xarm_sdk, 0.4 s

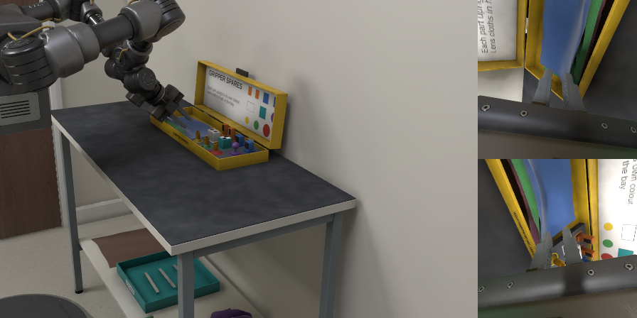R 594 -61 870, 70 -7 -71, 70 -8 71, 18. L 614 129 869, 71 -7 -70, -70 8 -71, 18. Base. Camera -323 -1587 1436, 55 75 -36, 81 -59 2
right.set_servo_cartesian([594.2, -61.1, 870.1, 135.0, -0.1, 84.0])
right.set_gripper_position(139)
left.set_servo_cartesian([614.5, 129.3, 869.4, -134.8, 0.2, -96.0])
left.set_gripper_position(139)
base.move(0.0, 0.0, 0.0)

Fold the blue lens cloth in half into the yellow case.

right.set_servo_cartesian([565.9, -57.2, 903.1, 135.2, 0.4, 83.5])
right.set_gripper_position(207)
left.set_servo_cartesian([586.2, 131.8, 902.2, -134.8, 0.2, -96.4])
left.set_gripper_position(198)
